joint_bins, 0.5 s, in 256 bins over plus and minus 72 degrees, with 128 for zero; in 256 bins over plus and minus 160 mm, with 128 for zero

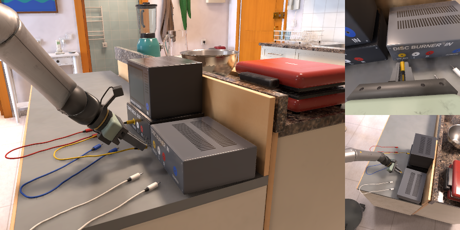R joints 47 44 6 90 -80 39 -67, 454 -555 44, -4 -74 -67, -100 6 0, 11. Torso joints 421. Base. Camera -258 -346 370, 87 -38 -31, -41 -91 -2

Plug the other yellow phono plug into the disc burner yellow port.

129 129 128 127 129 128 126 0 128 128 128 128
